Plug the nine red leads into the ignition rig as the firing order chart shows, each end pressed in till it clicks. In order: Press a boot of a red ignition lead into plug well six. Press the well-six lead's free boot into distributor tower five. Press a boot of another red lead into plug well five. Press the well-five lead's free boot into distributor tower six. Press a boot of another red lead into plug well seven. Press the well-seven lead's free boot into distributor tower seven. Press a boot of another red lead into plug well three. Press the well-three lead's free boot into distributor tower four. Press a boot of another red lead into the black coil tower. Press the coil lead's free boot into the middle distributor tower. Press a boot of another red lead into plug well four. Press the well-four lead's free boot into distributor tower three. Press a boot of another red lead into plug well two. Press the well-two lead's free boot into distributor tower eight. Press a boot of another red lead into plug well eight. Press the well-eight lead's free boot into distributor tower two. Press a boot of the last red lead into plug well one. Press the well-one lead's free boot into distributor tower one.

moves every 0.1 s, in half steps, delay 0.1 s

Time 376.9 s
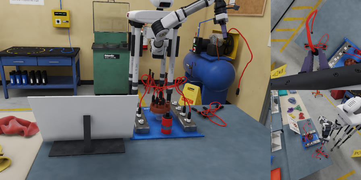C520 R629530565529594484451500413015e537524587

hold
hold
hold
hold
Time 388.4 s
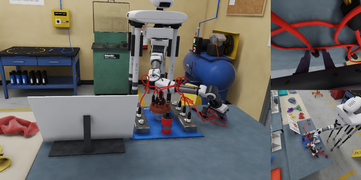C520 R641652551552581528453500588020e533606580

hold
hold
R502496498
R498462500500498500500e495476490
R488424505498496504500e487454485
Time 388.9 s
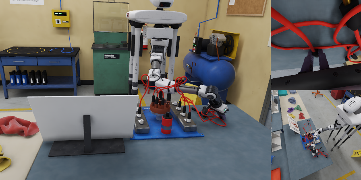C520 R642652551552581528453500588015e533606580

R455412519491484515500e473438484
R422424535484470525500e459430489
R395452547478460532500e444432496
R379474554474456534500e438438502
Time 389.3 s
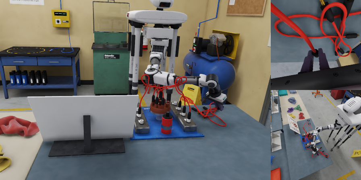C520 R633636554542587527444501583015e528594577

R373486556470454534500e429442511
R373484552466452532500e427442517
R371482547462452529500e423438525
R370478539462452525500e414438536
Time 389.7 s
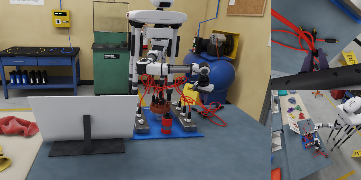C520 R608632565513598515420501560015e513582579

R369470521461452521500e405440548
R370462501461452519500e396444565
R376452476463454512500e397454579
R387446455466456508500e398462591
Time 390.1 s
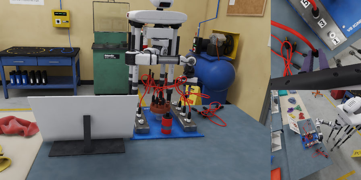C520 R582626570498599488405501530015e493570589

R401438432472460506500
R413438420478466503500
R424436407482470501500
R429438402482472499500
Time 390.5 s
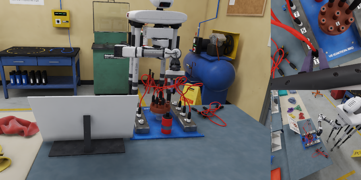C520 R561614558500595468400500501015e476564607

R435442396478470497500e469504544
R445452395472470496500e472520538
R478490415461472491500
R512530443455478489500
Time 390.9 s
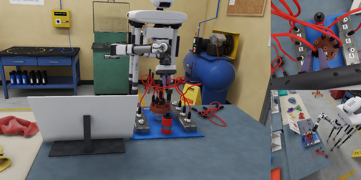C520 R547602537510589455402500480015e469565616

R524554470463486490500e490574525
R519554491480492493500
R510536501
R506514502
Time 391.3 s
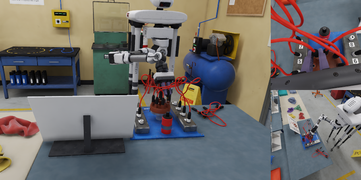C520 R549611529521574436405500468015e466581622

hold
hold
hold
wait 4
R498510500498500500500
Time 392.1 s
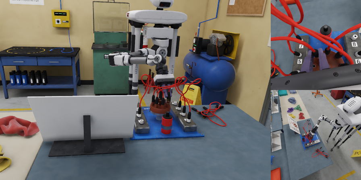C520 R550612529521574437405500468015e467581621

R498520502496500498500
R500522502
R500518500
R500520500
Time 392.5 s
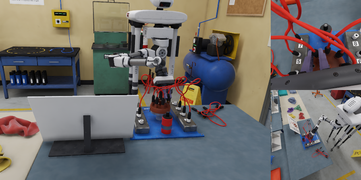C520 R550615529522573435405500468015e466584623

R500524500
R502528498
R502532496e502508498
R502528496e504506496
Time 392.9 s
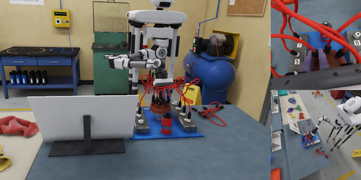C520 R549618529522572434405500468015e466587623

Re504504496
R500508498
R500500500
R500498502
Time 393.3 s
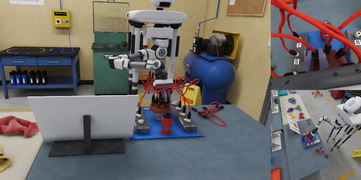C520 R549619529522572434405500468015e466586624

hold
hold
hold
R500498502502500500510
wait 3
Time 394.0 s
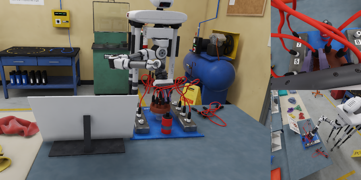C520 R549619529522573435405500468015e466586623

hold
hold
R497488510
R490468529500498500500
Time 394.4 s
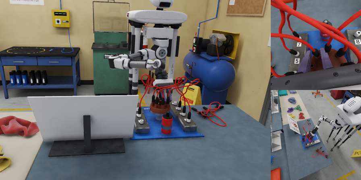C520 R549619529522573435405500468025e466586623

R486450555506486504500
R485440577516470507500
R494452595525454512500e477432544
R507478604529446518500e484440529
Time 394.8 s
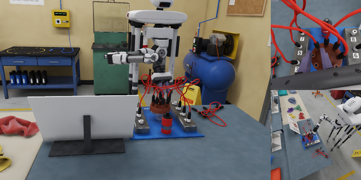C520 R547610539526577442409500459025e462579630

R519502609530442522496
R527510610528440524500
R535520608526440526500e512466473
R549522599522440529500e523458448
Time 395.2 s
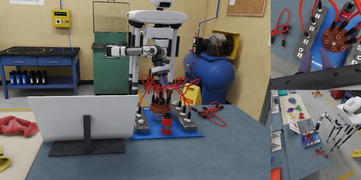C520 R550608561531590470432499427021e461569634

R564528586520442531500
R579532571516442533500
R590538554512442535500
R597538536508442536500e623456354
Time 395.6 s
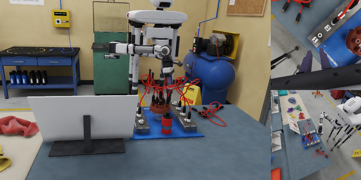C520 R563613579518598493467500405021e469561618

R601536519504442536500e649462358
R605536507500442536500e668470373
R604536489496442534500e676480396
R600534471492442535500
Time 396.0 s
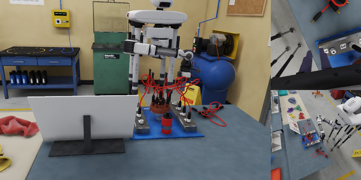C520 R586622584490599499514500401021e507553584

R593530452486442533500
R584526432484442531500
R571522417482442529500e621494482
R562520408478442528500e604490493
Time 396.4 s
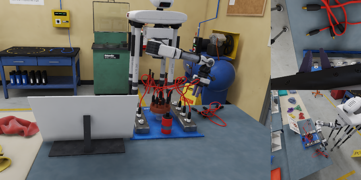C520 R603628575472595485549500413021e532552576

R552526414476444524500
R542542431477450520500
R527554454481462513500
R511558479488476507500
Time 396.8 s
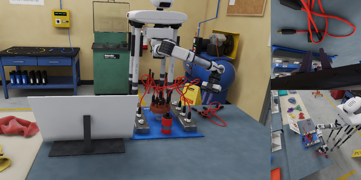C520 R614634558466584459578501437021e550552575

R502544494494488502500
R498522500
hold
hold
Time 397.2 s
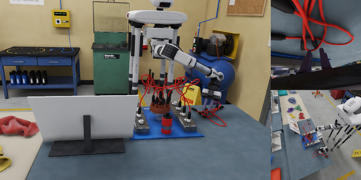C520 R616642555468580450585501447021e553557574

R500500500
R500514500502502498500e502502500
R502536498504502496500
R498546494
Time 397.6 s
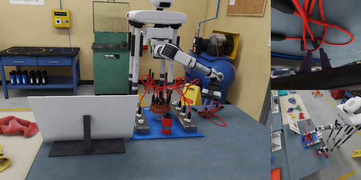C520 R616643555468581451584500446021e553557574

R493538488
R491522487500500498500
R496514494502500498490
R498510500502500500490
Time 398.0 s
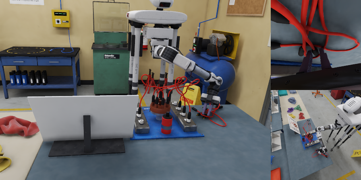C520 R615650553470582451584499446021e553561573

R498510502500500500490
hold
R498508502502500500492
R498508502502500500492
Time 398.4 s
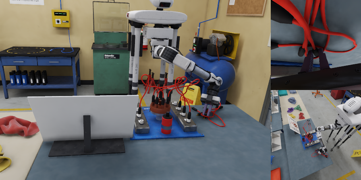C520 R615650553469582451584499446016e553561573

R498504502502502500492
R498494502
R498478502
R500454500
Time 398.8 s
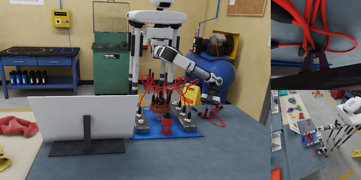C520 R615650553469582452584500445016e552561573

R500442500e488460505
R500460500
R500484500
R500500500500500500500
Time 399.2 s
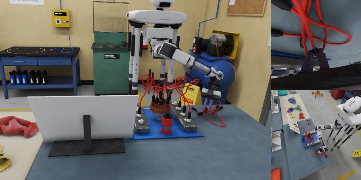C520 R615641553469582452584500446016e551555574

hold
R500500500
hold
hold
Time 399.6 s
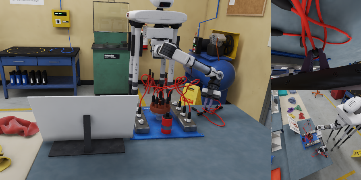C520 R615640553469582452584500446016e551555574

hold
hold
hold
hold
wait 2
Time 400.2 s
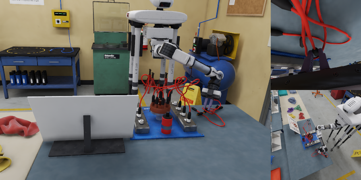C520 R615640553469582452584500446016e551555574

hold
hold
hold
hold
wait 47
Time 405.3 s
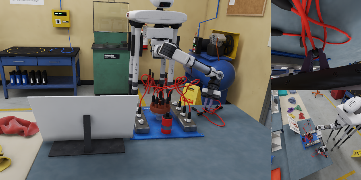C520 R615640553469582452584500446016e551555574

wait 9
R516478525508504495500
R536454554515510489500
R551440579521514483500e508484503
R558442592527516480500e514490503
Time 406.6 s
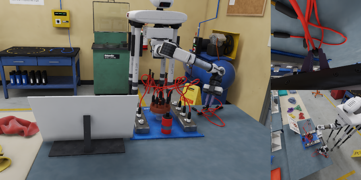C520 R619634560472587459581499442016e551554574

R562438596529518478500e516492503
R560428590530522474500
R544406565534524470500
R524388534538526465500e446494500
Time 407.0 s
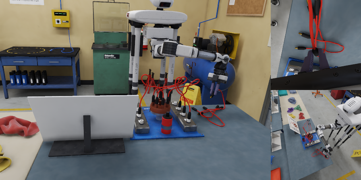C520 R632620579484597481573498431016e553552575

R499382492536524464500e420494501
R481384459530522466500e412498504
R466390436524520468500e412500508
R459394427520520471500e424504509
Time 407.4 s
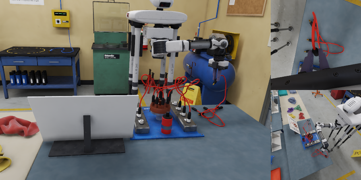C520 R630593575510599506559499419016e535551576

R457398423518518473500e437504510
R457400423518516473500e451504509
R457400423516516473500e457500511
R457400423516518471500e465496510
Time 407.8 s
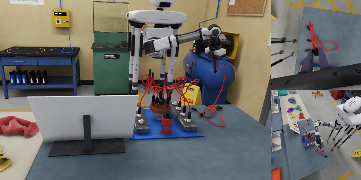C520 R622575561528595516550500413016e526551577

R459398427514516473500e479488509
R464394434512514475500e494482506
R475390456507510482500e510466505
R486394475503506490500e523452509
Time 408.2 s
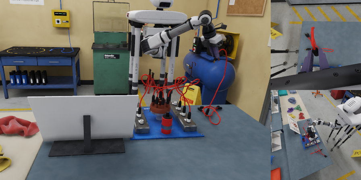C520 R613553547547586521540500408016e521549579

R495412490e531452508
R500434498e527460508
R502466500
R502488500
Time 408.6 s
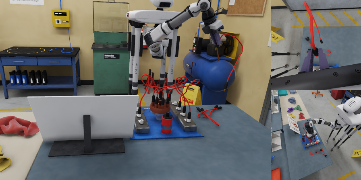C520 R612536545550584520539499408016e526540581

R500500500
hold
hold
hold
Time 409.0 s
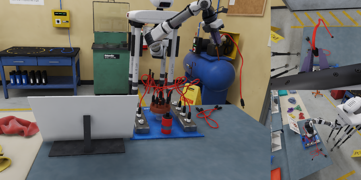C520 R612536545550584520539499408016e527539581

R500500500500500498500
hold
hold
hold
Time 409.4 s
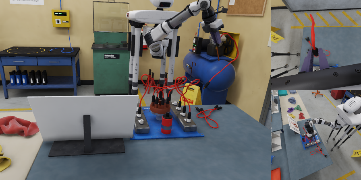C520 R612536545550584520539499408016e527539581

hold
hold
hold
hold
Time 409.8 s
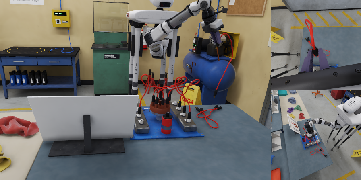C520 R612536545550584520539499408016e527539581

hold
hold
hold
hold
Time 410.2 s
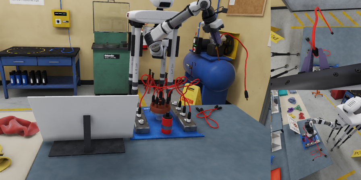C520 R612536545550584520539499408016e527539581

hold
hold
hold
hold
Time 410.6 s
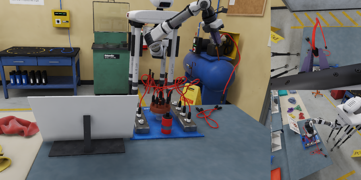C520 R612536545550584520539499408016e527539581

hold
hold
hold
hold
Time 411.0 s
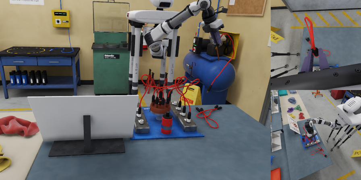C520 R612536545550584520539499408016e527539581

hold
hold
hold
hold
